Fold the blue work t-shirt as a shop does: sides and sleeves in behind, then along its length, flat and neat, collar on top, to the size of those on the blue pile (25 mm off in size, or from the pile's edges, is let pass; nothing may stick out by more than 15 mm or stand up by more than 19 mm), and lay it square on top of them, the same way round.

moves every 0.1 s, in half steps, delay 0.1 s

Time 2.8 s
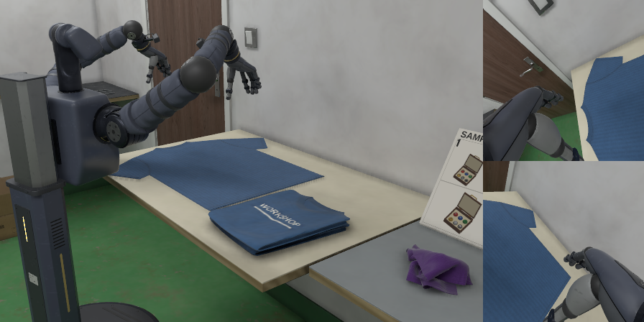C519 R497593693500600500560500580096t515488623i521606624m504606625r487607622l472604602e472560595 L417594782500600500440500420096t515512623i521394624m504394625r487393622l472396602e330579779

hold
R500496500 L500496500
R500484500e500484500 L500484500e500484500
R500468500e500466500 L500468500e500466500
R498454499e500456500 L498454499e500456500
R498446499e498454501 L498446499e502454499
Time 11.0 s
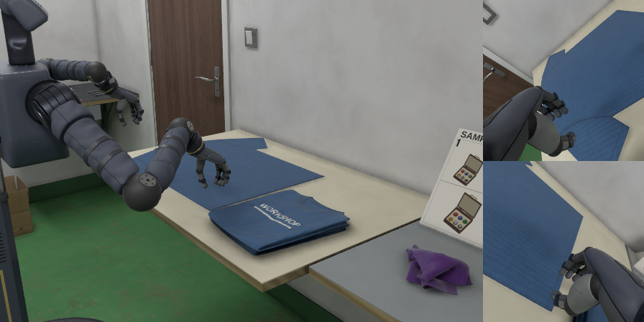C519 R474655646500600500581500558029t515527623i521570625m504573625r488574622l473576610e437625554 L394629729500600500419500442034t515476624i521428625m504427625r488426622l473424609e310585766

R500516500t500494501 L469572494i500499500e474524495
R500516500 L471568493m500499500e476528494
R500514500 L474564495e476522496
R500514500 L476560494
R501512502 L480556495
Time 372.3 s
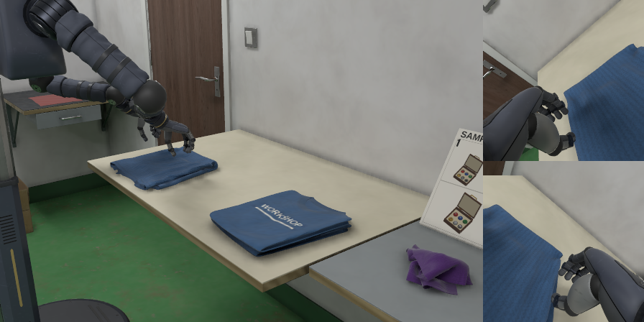C519 R439648710511599507581487558032t515523624i521570625m504570626r488571622l472573609e434579616 L406648758509599507420512442033t515477624i521429625m504430625r487429622l473427609e303591763

R455506465 L452506470
R453506465 L452508470e461498494
R455508463502500499500 L452508470502500499500e464496495
R455510465501500498500 L453510471501500498500
R455514465501500498500 L454514469
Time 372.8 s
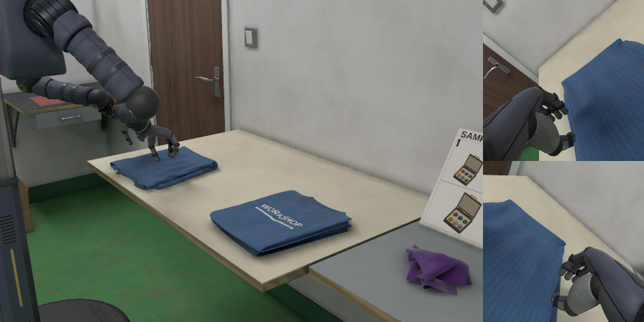C519 R427650699512599508581485557032t515523624i521570625m504570626r488571622l472573609e430582608 L393649750511599509420514442033t515477624i521429625m504430625r487429622l473427609e292590761

R455516465 L454514469501500498500
R455516465e483510482 L454516469
R455518465501500498500e483510484 L454518469
R455520465e479512483 L455520471502500499500
R456520468e477512484 L457520472
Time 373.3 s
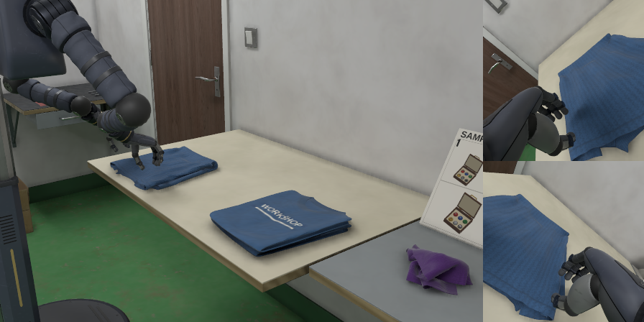C519 R414654690514599510580483557032t515523624i521570625m504570626r488571622l472573609e424586603 L380654741513599510420516442033t515477624i521429625m504430625r487429622l473427609e282590756

R474512480e485506492 L472512483
hold
R501502502 L500502500500500500500
R501502502500500500500 L502502501
hold
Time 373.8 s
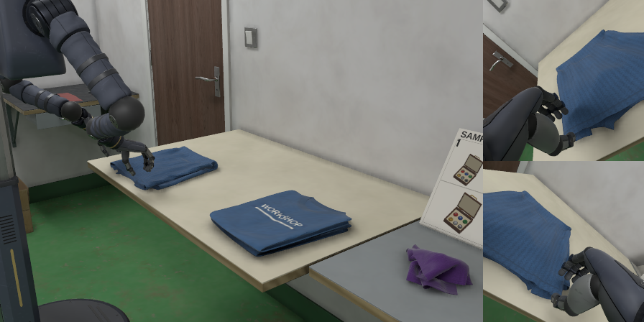C519 R410656686514599510580483557032t515523624i521570625m504570626r488571622l472573609e422586602 L375656738513599510420517442033t515477624i521429625m504430625r487429622l473427609e279590755

R499500498 L498502501
R501510496 L496510499
R502520491499500502500 L494520502499502502500
R502524491497498505500 L494524502497502503500
R502522491497498505500 L494524502497500503500
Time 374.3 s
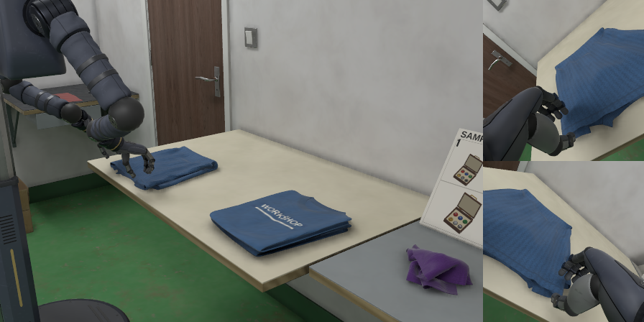C519 R410659685513599509581484557032t515523624i521570625m504570626r488571622l472573609e422586601 L374659738512599509420515443033t515477624i521429625m504430625r487429622l473427609e279590754

R502520491497500503500 L496522499497500503500
R500520492497500503500 L496520501497500503500
R499518496 L496518501497500503500
R501516498499500502500 L498516501497500503500
R500514500499500502500 L500514500
